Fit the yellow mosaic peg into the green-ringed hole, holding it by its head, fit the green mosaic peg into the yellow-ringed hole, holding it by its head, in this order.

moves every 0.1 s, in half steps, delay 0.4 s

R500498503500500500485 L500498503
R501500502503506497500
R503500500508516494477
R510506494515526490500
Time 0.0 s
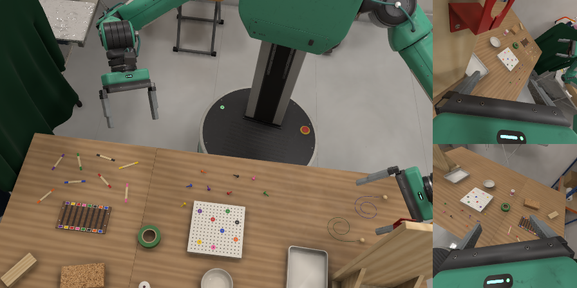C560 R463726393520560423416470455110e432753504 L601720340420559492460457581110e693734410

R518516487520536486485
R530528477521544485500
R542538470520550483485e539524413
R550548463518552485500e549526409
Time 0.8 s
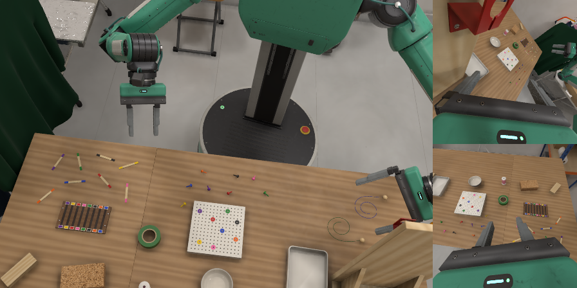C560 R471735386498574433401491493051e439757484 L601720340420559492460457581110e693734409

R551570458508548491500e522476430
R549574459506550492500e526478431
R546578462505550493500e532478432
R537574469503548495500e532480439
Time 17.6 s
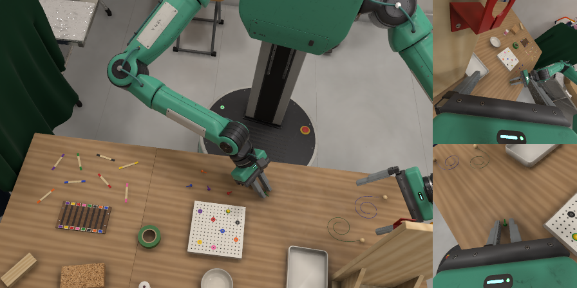C560 R556787375552575459437501422019e450743449 L601720340420559492460457581110e693735410

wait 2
R498498504
hold
R500498503500500500497
R498498501500500500506
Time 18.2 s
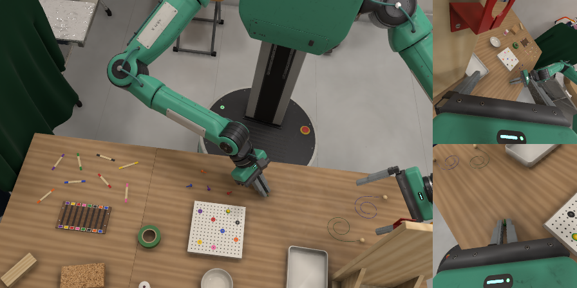C560 R556787375552575459437501422009e451743449 L601720340420559492460457581110e693734410

hold
hold
R500498503
hold
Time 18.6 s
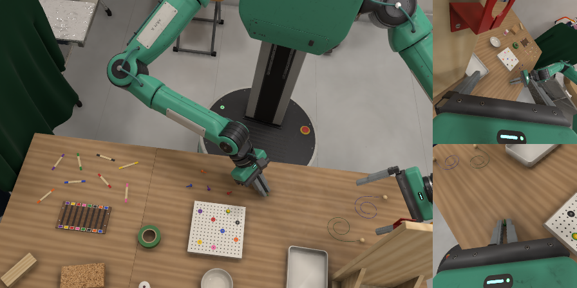C560 R556787375552575459437501422009e450743449 L601720340420559492460457581110e693734410

hold
R494482499498498507500
R491464495497494515500
R481454487493488529500
R469456479492482540500
R456458466493480550500
R444462455495476554500
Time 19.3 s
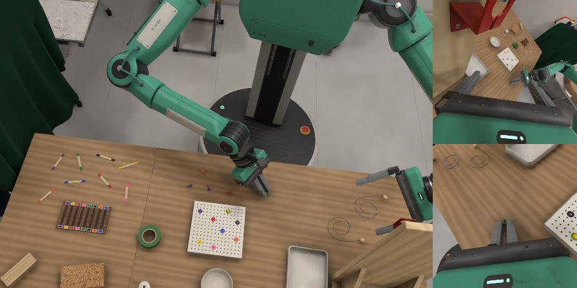C560 R556785374549576459438498422009e450740447 L601720340420559492460457581110e693734410

R434468449499474555500
R428476445501474554500
R426480442502474553500
R423486439507474552500
